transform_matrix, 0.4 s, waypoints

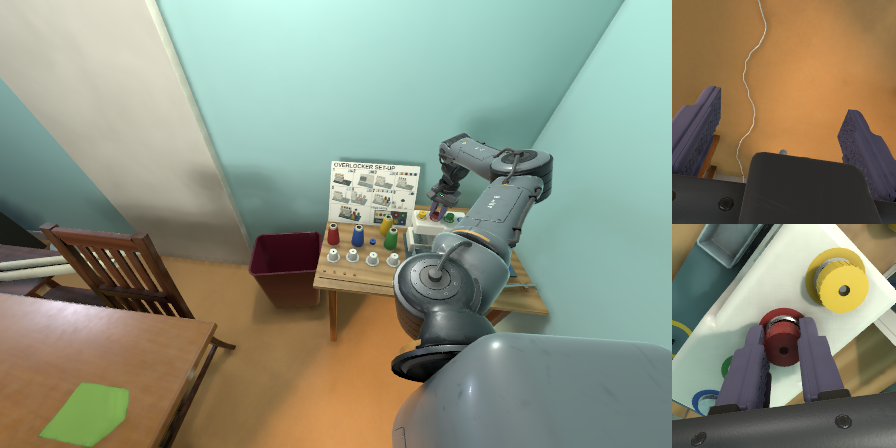R -191 -785 201, 0 0 -100, 74 -67 0, 25. L 463 -7 9, 0 0 -100, 0 -100 0, 94. Base. Head -86 44. Camera 166 -82 798, 5 -72 -69, -100 -7 0
right matrix: 0.672 0.740 -0.002 -0.191 0.740 -0.672 0.000 -0.785 -0.001 -0.002 -1.000 0.201; gripper: 0.025
left matrix: 1.000 0.000 0.000 0.463 0.000 -1.000 0.000 -0.007 0.000 0.000 -1.000 0.009; gripper: 0.094
base: 0.000 0.000 0.000
head: -1.501 0.765

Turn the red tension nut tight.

right matrix: 0.848 0.530 -0.002 -0.191 0.530 -0.848 0.001 -0.785 -0.001 -0.001 -1.000 0.202; gripper: 0.036
